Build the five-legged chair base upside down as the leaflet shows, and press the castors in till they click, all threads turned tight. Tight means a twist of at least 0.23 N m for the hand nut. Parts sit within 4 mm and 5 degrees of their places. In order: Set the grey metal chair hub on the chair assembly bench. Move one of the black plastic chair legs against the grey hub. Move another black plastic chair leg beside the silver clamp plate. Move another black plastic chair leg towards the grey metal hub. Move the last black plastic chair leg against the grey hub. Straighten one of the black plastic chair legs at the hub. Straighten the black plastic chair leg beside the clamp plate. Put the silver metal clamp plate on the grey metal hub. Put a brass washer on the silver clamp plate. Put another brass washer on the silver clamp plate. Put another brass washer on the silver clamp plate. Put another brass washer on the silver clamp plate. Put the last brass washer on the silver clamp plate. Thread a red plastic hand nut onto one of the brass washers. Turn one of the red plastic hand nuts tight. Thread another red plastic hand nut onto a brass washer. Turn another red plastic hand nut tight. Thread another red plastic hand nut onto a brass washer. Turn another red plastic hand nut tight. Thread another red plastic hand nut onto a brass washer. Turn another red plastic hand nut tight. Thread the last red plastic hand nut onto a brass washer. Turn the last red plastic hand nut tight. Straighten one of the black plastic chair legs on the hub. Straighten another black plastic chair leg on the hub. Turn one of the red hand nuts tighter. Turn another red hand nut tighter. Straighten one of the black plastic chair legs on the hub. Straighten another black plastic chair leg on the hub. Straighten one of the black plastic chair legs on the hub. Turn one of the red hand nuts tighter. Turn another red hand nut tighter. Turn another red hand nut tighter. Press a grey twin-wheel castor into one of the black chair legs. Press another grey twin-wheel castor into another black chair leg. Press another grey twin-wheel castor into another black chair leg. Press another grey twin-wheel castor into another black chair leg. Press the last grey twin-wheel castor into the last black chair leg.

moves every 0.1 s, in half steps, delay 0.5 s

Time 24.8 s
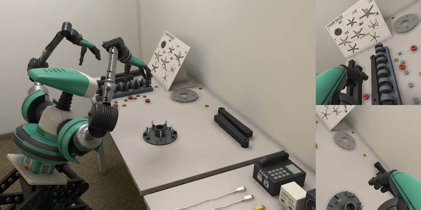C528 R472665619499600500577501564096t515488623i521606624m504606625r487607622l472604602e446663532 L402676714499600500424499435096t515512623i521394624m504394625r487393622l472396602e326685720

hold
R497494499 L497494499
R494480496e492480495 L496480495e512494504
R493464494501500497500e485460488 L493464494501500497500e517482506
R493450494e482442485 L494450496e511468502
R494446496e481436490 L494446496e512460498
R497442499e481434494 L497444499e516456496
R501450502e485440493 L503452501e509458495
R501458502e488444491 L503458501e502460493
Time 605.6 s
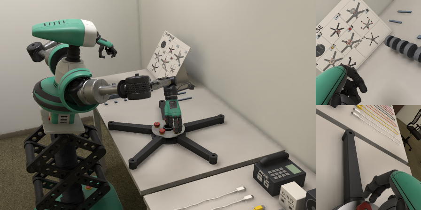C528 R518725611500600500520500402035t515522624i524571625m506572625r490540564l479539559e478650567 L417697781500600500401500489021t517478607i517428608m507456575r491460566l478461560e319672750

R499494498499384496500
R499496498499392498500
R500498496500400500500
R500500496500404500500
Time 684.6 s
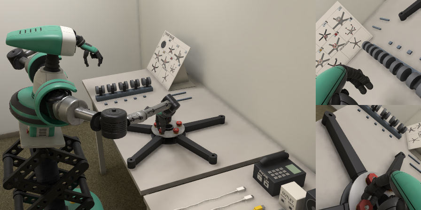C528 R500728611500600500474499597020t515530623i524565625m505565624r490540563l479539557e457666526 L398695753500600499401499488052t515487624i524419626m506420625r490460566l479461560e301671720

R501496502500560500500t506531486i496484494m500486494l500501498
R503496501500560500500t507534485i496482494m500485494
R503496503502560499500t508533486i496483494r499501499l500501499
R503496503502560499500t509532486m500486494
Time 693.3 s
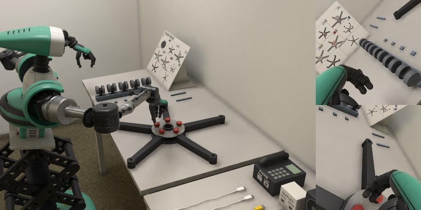C528 R494720627500600501534499594038t515520624i523573625m506573625r490540566l478539560e450662529 L387695749500600499401500488052t515487624i524419626m506420625r490460566l479461560e290670716

R505536502
R503532501
R500518500
hold
hold
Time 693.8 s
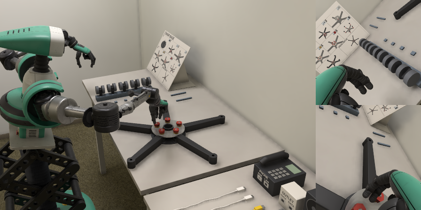C528 R494722627500600500534500594038t515520624i523573625m506573625r490540566l478539560e450661529 L387695749500600499401500488052t515487624i524419626m506420625r490460566l479461560e290670716

hold
R502498499t500502500i500498500m500497500
R502498499502498499500t500507500i500492500m500492500
Rt500511500i500489500m500489500
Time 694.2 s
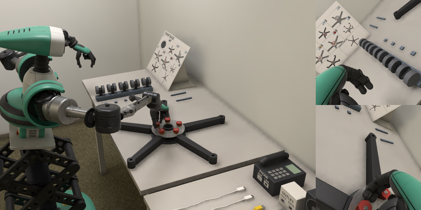C528 R495728627500600500534501594038t515520624i523573625m506573625r490540566l478539560e451663531 L388695749500600499401499488052t515487624i524419626m506420625r490460566l479461560e290670716

Rt501505499i500498499m500498499
Rt502518494i499492497m500492496r500501498l501500498
R500498500500504500500t504534486i498484494m499485493r500500497
R498498501500516500500t504532487r500500497l501500497
R499496503500530500500t504528489m499488495r500500497
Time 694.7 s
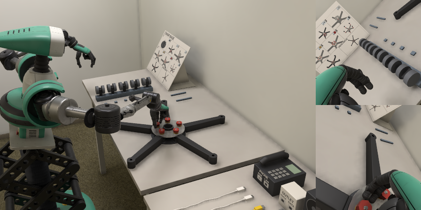C528 R495728627500600500534500594032t515523624i524570625m506570625r490540566l478539560e450664530 L388695749500600499401500488052t515487624i524419626m506420625r490460566l479461560e290670716

R499496503500546500500t505530488i497484495m500487495r500500497l501500497
R499496503500558500500t506534485i497483494m500485493r500500497
R499498503500564500500t506536483i497481493m500484492r500500497l500500498e504484511
R501498502500564500500r500501497l500500498
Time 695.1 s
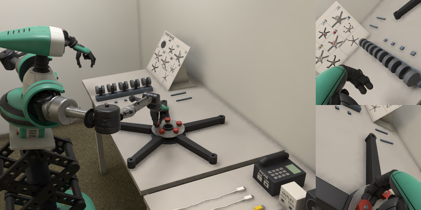C528 R495728626500600500535500594020t514529623i524565625m506563624r490540564l479539558e450664530 L388695749500600499401499488052t515487624i524419626m506420625r490460566l479461560e290670716

R501496504500564500500t507534485i497482494m499485493l500501498
R501496504500564500500t507533485i497484494m499486493l500501498
R501498504502564499500t507532487i498485495m500487494r499501499e517492541
R503498501500564500500t507530488i498486495m500488495r499501499l500501499
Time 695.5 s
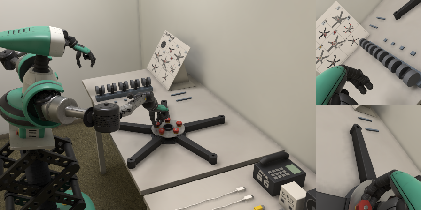C528 R495728626500600500557500582020t514529623i524565625m506563624r490540561l479539555e450662530 L388695749500600499401500488052t515487624i524419626m506420625r490460566l479461560e290670716

R503498501500566500500t508529489m500489495
R503498503500566500500t508528489i498488496r500501499l500501499
R503498501500566500500t509527490
R504500500498566501500t511526490i499489496m499489495r500501499e515498558
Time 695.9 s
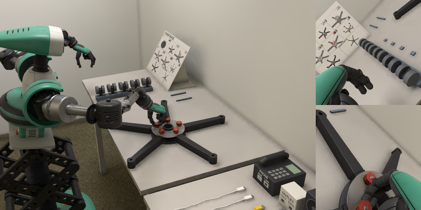C528 R495728626500600500590500543020t513529623i523564625m505563624r490541558l479540552e452661535 L387695749500600499401500488052t515487624i524419626m506420625r490460566l479461560e290670716

R504500500498566501500t512526491i498490497
R504500500498566501500
R504500499501566502500t514528490i498490497
R504500499501562502500e504506552
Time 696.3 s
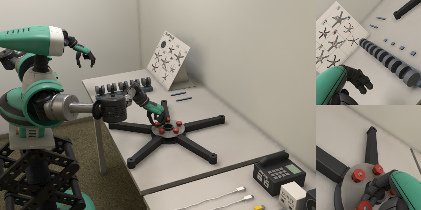C528 R495728626500600500600500504020t511529623i523564625m506563624r490542557l478541551e456660544 L387695749500600499401500488052t515487624i524419626m506420625r490460566l479461560e290670716

R502500499498540501500t517528490i498491497
R502500499498518501500
Rt520527490
hold
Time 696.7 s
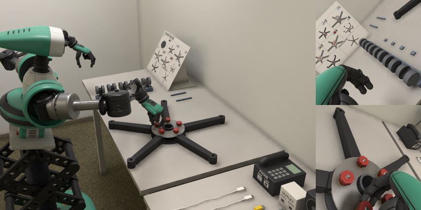C528 R495728627500600500591500459020t509529623i524563624m506564624r490543556l478541551e459661556 L387695749500600499401500488052t515487624i524419626m506420625r490460566l479461560e290670716

Rt515521494i498494498m500491497
Rt506507499i499498499m500497499
Rt500499500i500501500m500501500
Rt500499500i500501500m500501500
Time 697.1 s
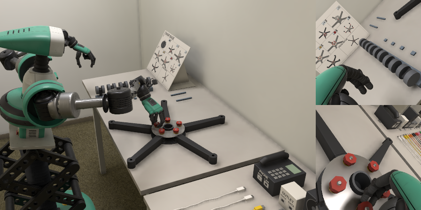C528 R495728627500600500572500431019t506529623i524562624m506564624r490543556l478541551e459662563 L387695749500600499401500488052t515487624i524419626m506420625r490460566l479461560e290670716

Rt501499500i500502500m500502500
Rt502499500i500503500m500503500
Rt504494500i500506500m500506500r500499501l500499501
Rt508492501i500507501m500506501r500497503l501497503
Rt510493501i500506501r500498506l501498505
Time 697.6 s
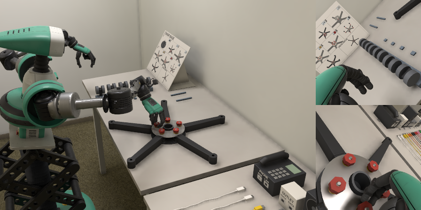C528 R495728627500600500572500430022t504527623i524563624m506565624r490543556l478541551e459662563 L387695749500600499401500488052t515487624i524419626m506420625r490460566l479461560e290670716

Rt506498501i500504501
Rt503501501i500505501r500500503
Ri500505501r500500502l500500502
R501498497i499506500r500500502
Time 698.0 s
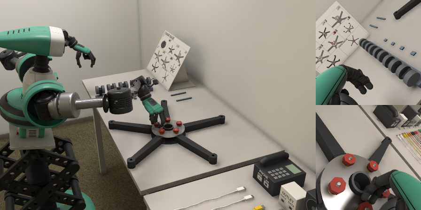C528 R495728627500600500571500430032t507523623i524568624m506570625r490542556l478541551e459662563 L387695749500600499401500488052t515487624i524419626m506420625r490460566l479461560e290670716

R501484497r500500502l500500502
R501466497i500507501r500500502
R500450500i500502501r500500502l501500502
R500442500i500498500r500500502
R499448498l500500501
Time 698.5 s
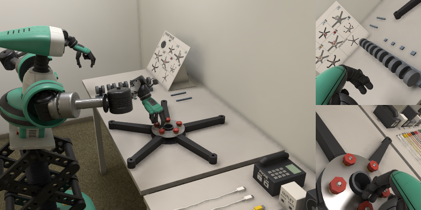C528 R495728627500600500572500430037t515520625i524570625m506573625r490540563l479539557e459662563 L387695750500600499401500488052t515487624i524419626m506420625r490460566l479461560e290670716

R500458500e496468500
R500478500
R500490500
hold
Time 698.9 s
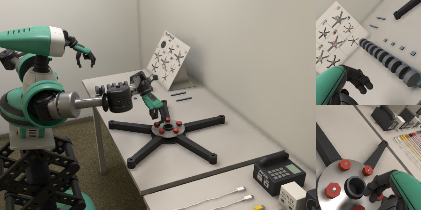C528 R495720627500600500571500430040t515520625i523576626m506573625r490540565l479539559e459660563 L388695749500600499401500488052t515487624i524419626m506420625r490460566l479461560e290670716

hold
hold
B506495500
B513488500
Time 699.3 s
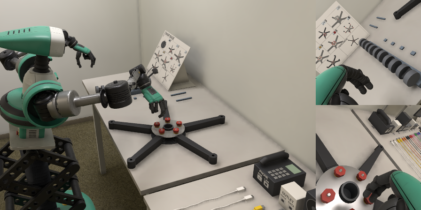C528 R495713627500600500571500430039t515520625i523574625m506573625r490540566l478539560e458654562 L387696749500600499401500488052t515487624i524419626m506420625r490460566l479461560e291670716

R506504498500500500500 B518484500
B516487500
B509493500
hold
R489490504
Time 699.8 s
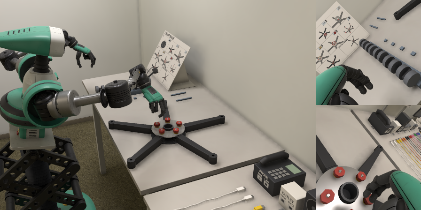C528 R496712626500600500571500430039t515520625i523574625m506573625r490540566l478539560e459654562 L388695749500600499401500488052t515487624i524419626m506420625r490460566l479461560e291670716

hold
hold
hold
hold
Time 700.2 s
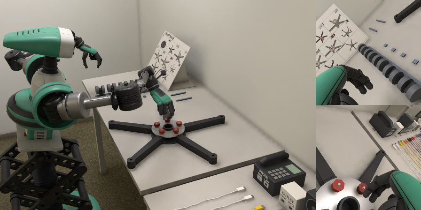C528 R505714623499600500571501430039t515520625i523574625m506573625r490540566l478539560e467655559 L398695746499600500401499488052t515487624i524419626m506420625r490460566l479461560e299671714

hold
hold
hold
hold
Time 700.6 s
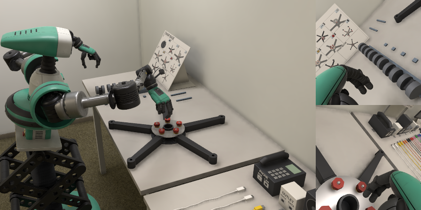C528 R503713624500600500571500430039t515520625i523574625m506573625r490540566l478539560e467654559 L396695746500600499401499488052t515487624i524419626m506420625r490460566l479461560e299670714

R517502481500486500500t500495500i501505500m500506500
R534504460500472500500t500493500i501506500m500508500
R552508438500458500500m500506500
R564510425499450498500
